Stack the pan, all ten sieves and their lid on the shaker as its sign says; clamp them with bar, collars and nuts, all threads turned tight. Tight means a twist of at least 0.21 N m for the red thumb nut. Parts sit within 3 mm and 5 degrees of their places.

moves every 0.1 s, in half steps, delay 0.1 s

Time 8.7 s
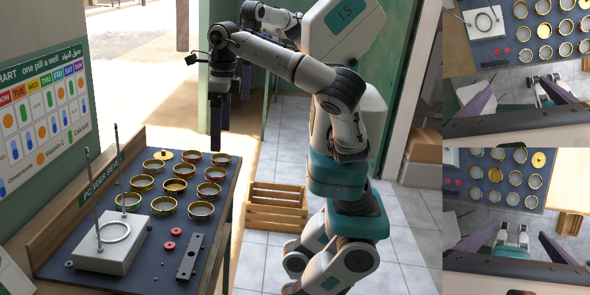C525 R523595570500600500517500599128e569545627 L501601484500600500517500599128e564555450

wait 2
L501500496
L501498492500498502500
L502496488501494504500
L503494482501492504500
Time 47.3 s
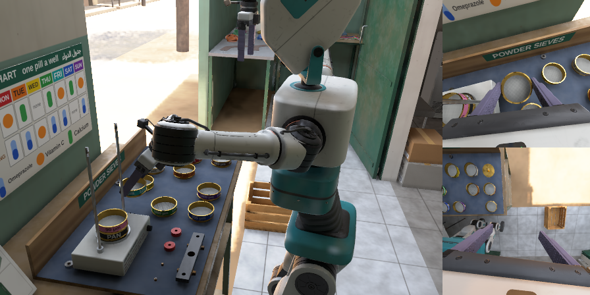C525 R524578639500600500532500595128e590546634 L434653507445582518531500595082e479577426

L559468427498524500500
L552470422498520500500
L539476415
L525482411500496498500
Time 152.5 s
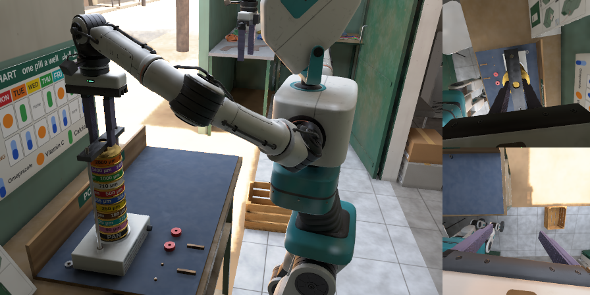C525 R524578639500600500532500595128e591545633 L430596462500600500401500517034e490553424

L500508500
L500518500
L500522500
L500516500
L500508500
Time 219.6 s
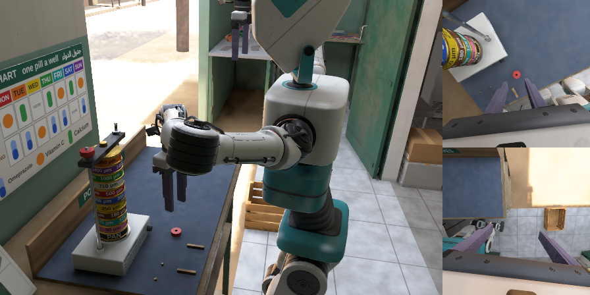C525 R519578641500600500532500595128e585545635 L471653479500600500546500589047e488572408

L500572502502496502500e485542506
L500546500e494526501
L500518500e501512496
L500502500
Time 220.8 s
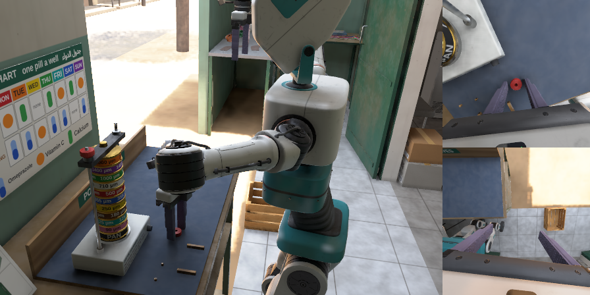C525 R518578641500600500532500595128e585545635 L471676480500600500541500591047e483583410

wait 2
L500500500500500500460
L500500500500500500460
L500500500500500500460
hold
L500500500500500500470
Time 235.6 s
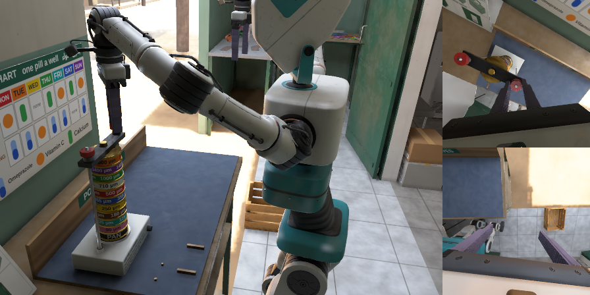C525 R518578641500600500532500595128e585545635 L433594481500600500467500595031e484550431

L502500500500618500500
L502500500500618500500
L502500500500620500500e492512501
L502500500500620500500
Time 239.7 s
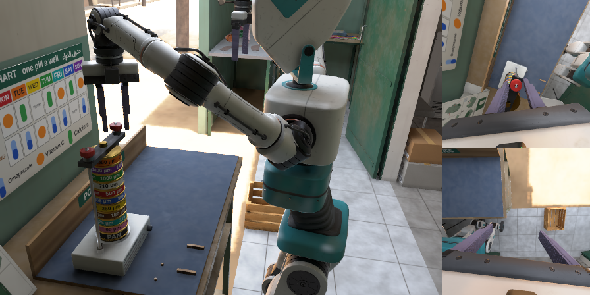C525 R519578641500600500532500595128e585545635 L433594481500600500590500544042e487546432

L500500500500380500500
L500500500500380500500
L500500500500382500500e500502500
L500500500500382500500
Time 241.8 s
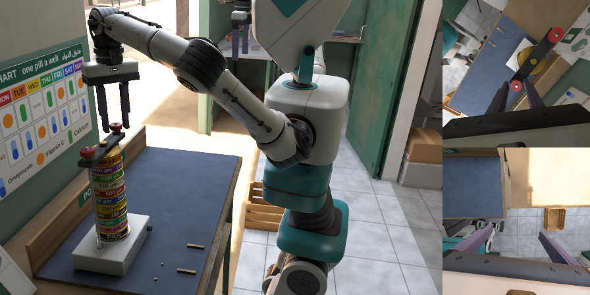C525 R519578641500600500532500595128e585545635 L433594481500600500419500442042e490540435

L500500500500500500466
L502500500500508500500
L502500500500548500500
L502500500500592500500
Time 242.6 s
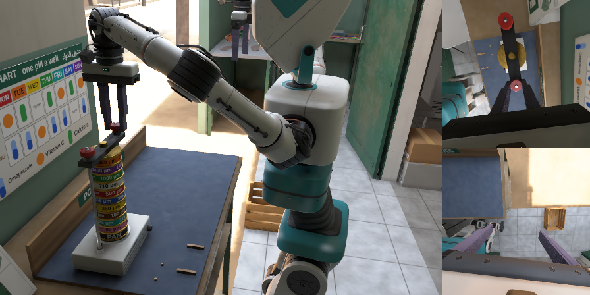C525 R519578641500600500532500595128e585545635 L433594481500600500404500528030e488544433

L500500500500618500500
L500500500500618500500e490516496
L500500500500618500500
L500500500500620500500e488514498
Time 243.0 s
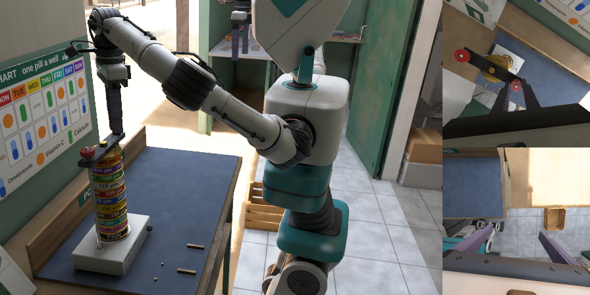C525 R518578641500600500532500595128e585545635 L433594481500600500452500588030e485548431

L500500500500620500500
L500500500500618500500e490512500
L500500500498618500500
L500500502498620500500e492512501
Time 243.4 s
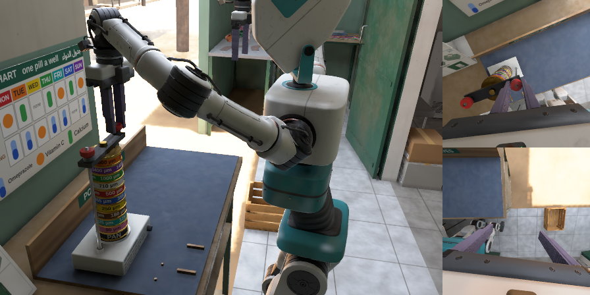C525 R518578641500600500532500595128e585545635 L433595481500600500538500592030e483551430

L500500502500620500500
L500500502500620500500e492510501
L500500502500618500500e500500500
L500500502500618500500e504496501
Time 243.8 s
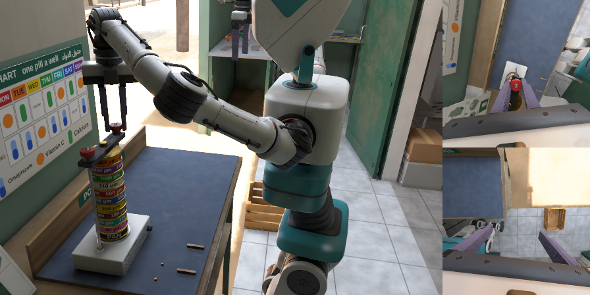C525 R518578641500600500532500595128e585545635 L433595481500600500599500517030e481554430

L502500502500620500500
L502500502500620500500e500502500
L502500502500620500500e502496500
L502500502500620500500
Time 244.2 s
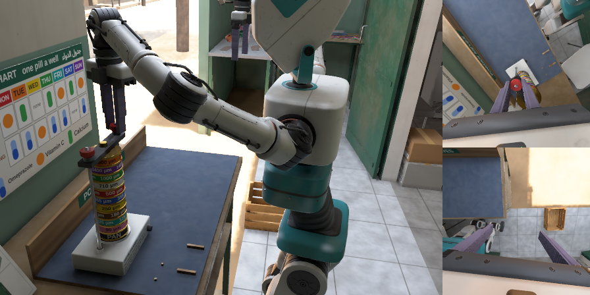C525 R518578641500600500532500595128e585545635 L433595481500600500575500434030e481554430

L502500502500620500500e500500500
L502500500500618500500e504494499
L502500500500618500500
L502500500500616500500e494510499
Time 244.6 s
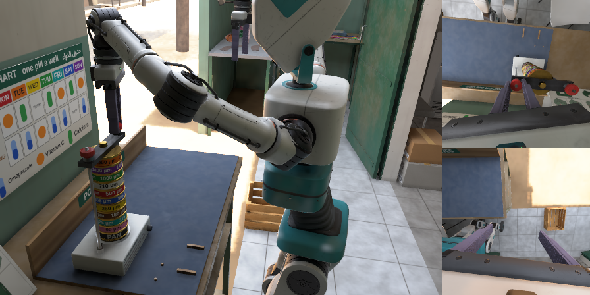C525 R518578641500600500532500595128e585545635 L433595481500600500507500400030e481554430

L502500500500592500500
L502500500500564500500
L502500500500534500500
hold
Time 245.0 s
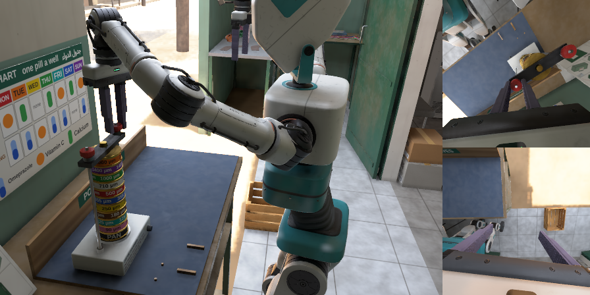C525 R518578641500600500532500595128e585545635 L433595481500600500442500419030e480556430

hold
L502500500500500500512
hold
hold
hold
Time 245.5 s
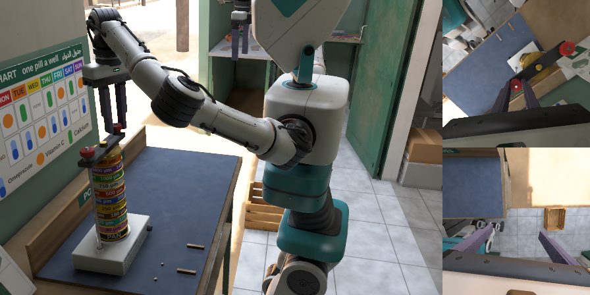C525 R518578641500600500532500595128e585545635 L433595481500600500438500422038e480556430

L498500500500492500500
L498500500500452500500e506492501
L500500500500410500500
L502498500500388500500e508486499
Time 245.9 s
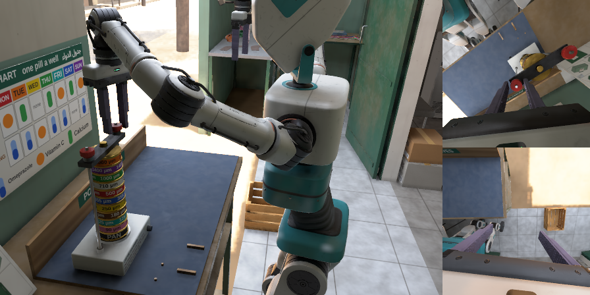C525 R518578641500600500532500595128e585545635 L433595481500600500450500413042e480556430

L500500500500384500500
L500500500500382500500e508486501
L500500500500380500500
L500500500500380500500e510484504
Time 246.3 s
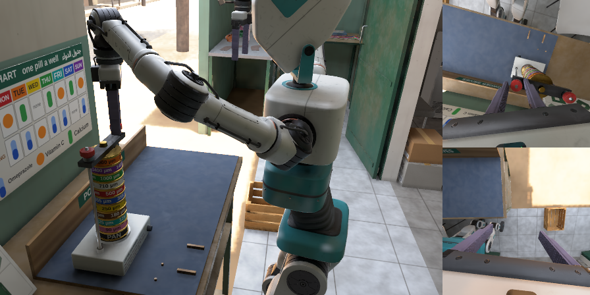C525 R519578641500600500532500595128e585545635 L433595481500600500522500402042e482553430

L500500500500382500500
L500500500500382500500e510484504
L500500500500380500500
L500500500500380500500e510482504
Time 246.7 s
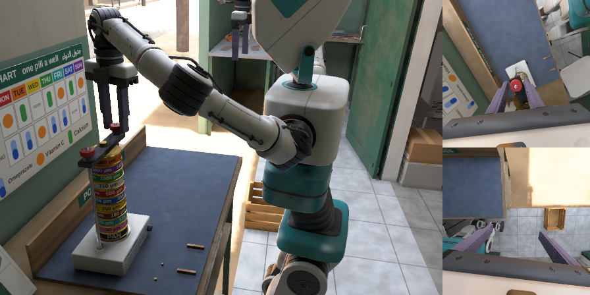C525 R519578641500600500532500595128e585545635 L433595481500600500594500467042e484550431

L500500500500382500500
L500500500500382500500e511482506
L500500500500382500500
L500498500500382500500e513482508
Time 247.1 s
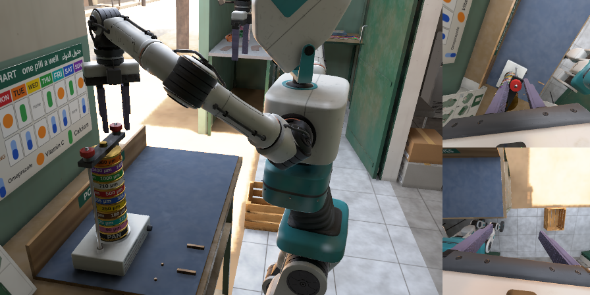C525 R519578641500600500532500595128e585545635 L433595481500600500590500543042e486546431

L500500500500380500500
L500500500502380500500
L500500500502382500500e500500500
L500500500500382500500
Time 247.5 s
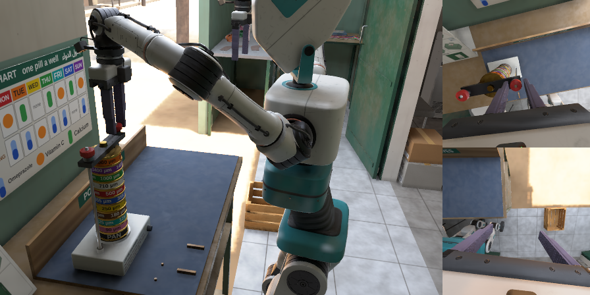C525 R519578641500600500532500595128e585545635 L433595481500600500523500597042e489543433

L500500500500380500500e498502500
L500500500500380500500
L500502498500382500500e496506497
L500500500502382500500
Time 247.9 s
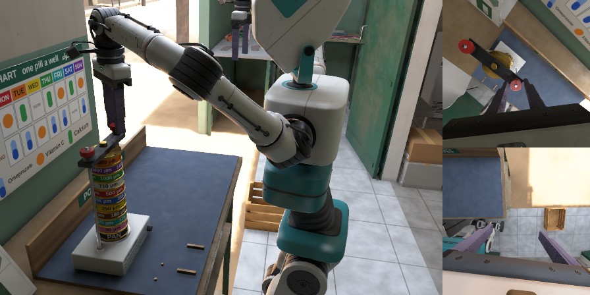C525 R519578641500600500532500595128e585545635 L433595481500600500439500579042e489543433

L500500500502382500500e498502498
L500498500500382500500
L500500500500386500500
L500500500500408500500
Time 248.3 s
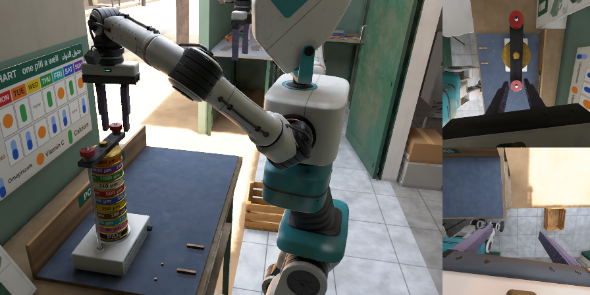C525 R519578641500600500532500595128e585545635 L433595481500600500400500491042e488543433

L500500500500436500500
L500500500502466500500
L500500500
hold
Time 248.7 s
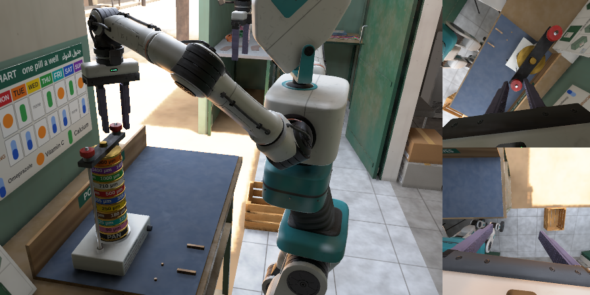C525 R519578641500600500532500595128e585545635 L433595481500600500417500445042e490542433

hold
L500500500498500500460
L500500500498500500460
L500500500500500500460
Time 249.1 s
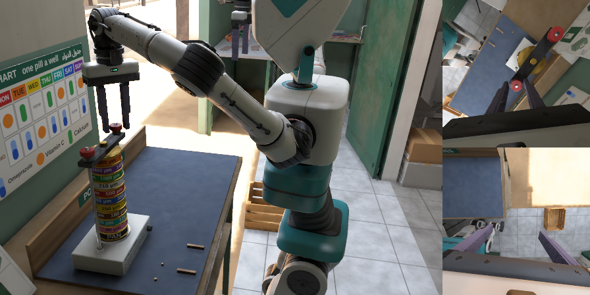C525 R519578641500600500532500595128e585545635 L433595481500600500418500443042e490542434

hold
L500500500500500500490
L500500500500500500490
L500500500500508500490
L500500500500542500500
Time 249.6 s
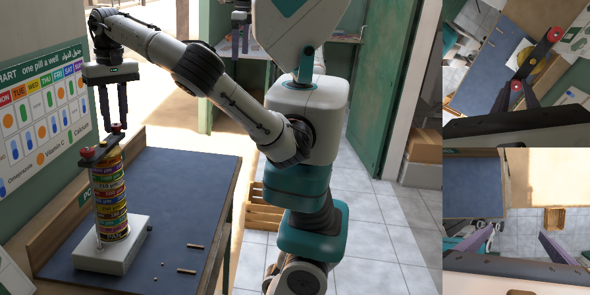C525 R519578641500600500532500595128e585545635 L433595481500600500418500443031e489542434

L502500500500580500500
L502500500500604500500e489514492
L502500500500614500500
L500500500500618500500e489516494
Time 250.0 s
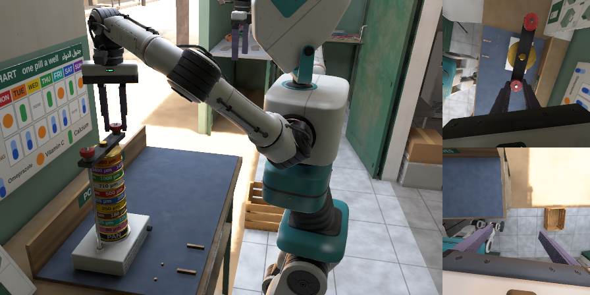C525 R518578641500600500532500595128e585545635 L433595481500600500400500491031e488544432

L500500500500618500500
L500500500500618500500
L500500500500620500500e490514498
L502500500500620500500
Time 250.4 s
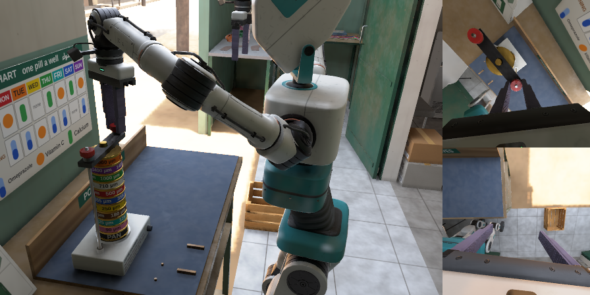C525 R519578641500600500532500595128e585545635 L433595481500600500430500571031e485549431

L500500500500618500500
L500500500500618500500e490512498
L500500500500620500500
L500500500500620500500
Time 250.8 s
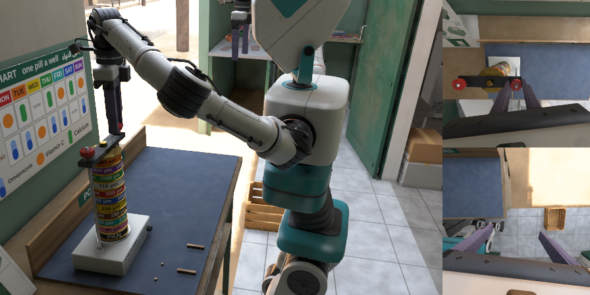C525 R518578641500600500532500595128e585545635 L433595481500600500501500600031e483552430

L500500500498618500500e494510501
L500500500498618500500
L500500500500620500500e500502500
L500500500500620500500e504496499
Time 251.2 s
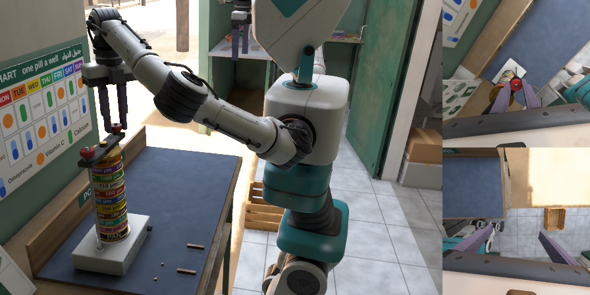C525 R519578641500600500532500595128e585545635 L433595481500600500585500553031e481554430

L500500500500620500500
L500500500500620500500e500500500
L500500500500618500500e504494499
L500500500500618500500
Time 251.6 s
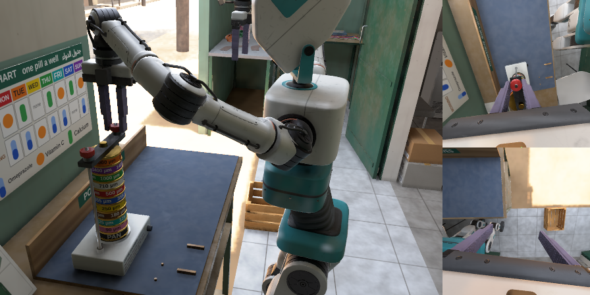C525 R518578641500600500532500595128e585545635 L433595481500600500594500467031e481554430

L502500500500620500500e502500498
L502500500500620500500e504496499
L500500500500618500500
L500500500500618500500e494512499
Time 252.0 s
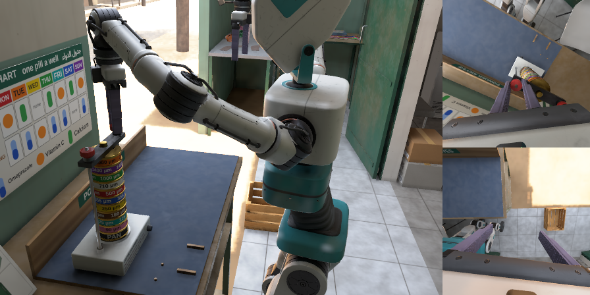C525 R518578641500600500532500595128e585545635 L433595481500600500544500410031e481554430

L500500500500616500500
L502500500500592500500
L502500500500564500500e498504500
L502500500500534500500
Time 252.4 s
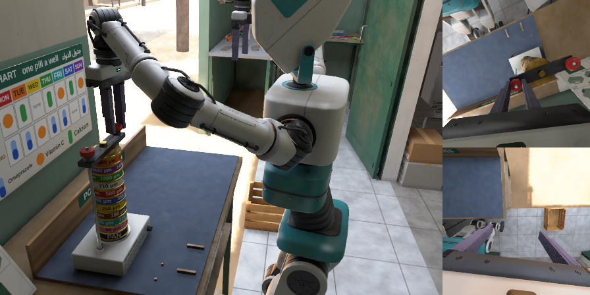C525 R518578641500600500532500595128e585545635 L433595481500600500455500411031e480557430

hold
hold
L500500500500500500511
hold
hold
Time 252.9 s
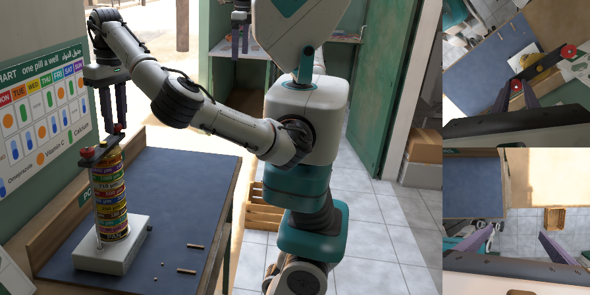C525 R518578641500600500532500595128e585545635 L433595481500600500442500419031e480557430

hold
hold
hold
L500500500500492500500
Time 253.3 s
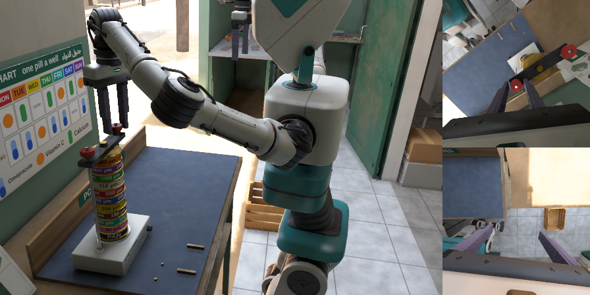C525 R519578641500600500532500595128e585545635 L433595481500600500442500419042e480557430

L500500500500458500500
L500500500500422500500e504490501
L500500500500398500500
L502500500500386500500e508486499
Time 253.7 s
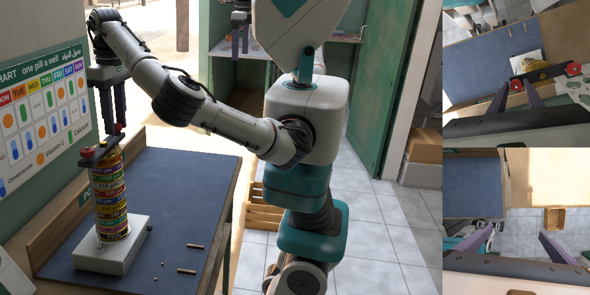C525 R518578641500600500532500595128e585545635 L433595481500600500478500402042e480556430

L502500502500382500500
L500500502500380500500e508486501
L500500500500380500500
L498500498500382500500e510486500
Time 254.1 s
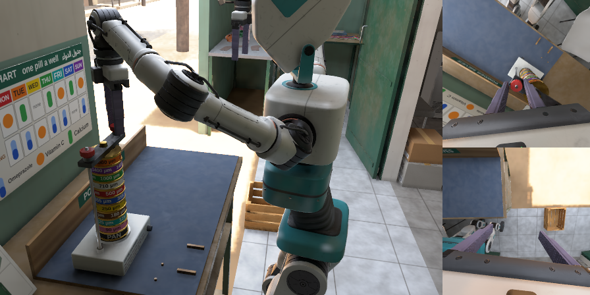C525 R519578641500600500532500595128e585545635 L433595482500600500553500415042e482553430

L500500500500382500500
L500500500500380500500e512484502
L500500500500380500500
L500498500500382500500
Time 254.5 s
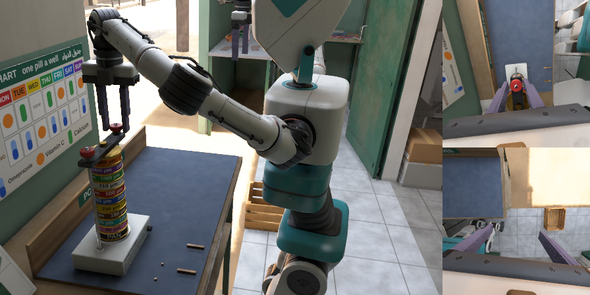C525 R519578641500600500532500595128e585545635 L433595481500600500600500500042e484550431

L500500500500382500500e512482504
L500500500500382500500
L502500500500382500500e513482506
L500500500500380500500
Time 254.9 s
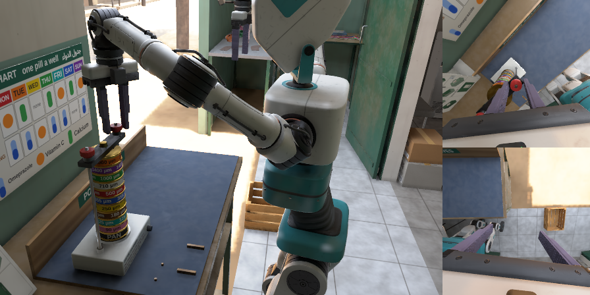C525 R519578641500600500532500595128e585545635 L433595481500600500564500577042e486547431

L500500500500380500500e513482508
L500500500500382500500e506490503
L500500500500382500500
L500500500500382500500e496504497
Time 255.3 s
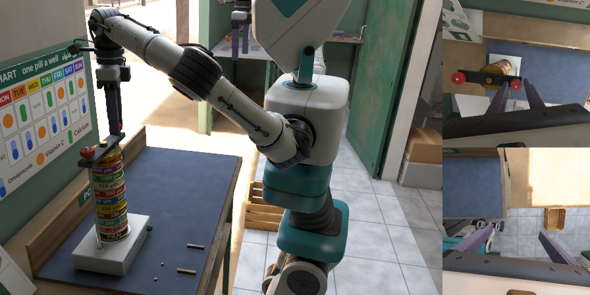C525 R519578641500600500532500595128e585545635 L433595481500600500490500600042e488544433

L500500500500380500500
L500500500502380500500e498504498
L500500500502382500500
L500500500500382500500e500502500
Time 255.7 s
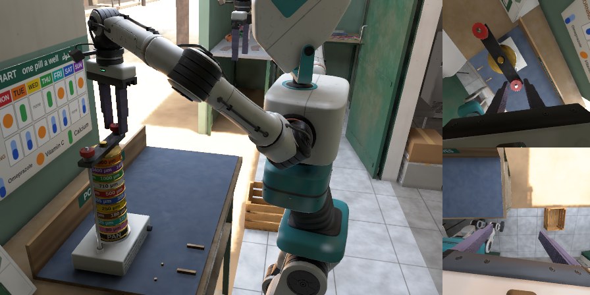C525 R519578641500600500532500595128e585545635 L433595481500600500411500545042e488544433

L500500500500380500500
L500500500500386500500
L500500500500408500500
L500500500500436500500e509486506
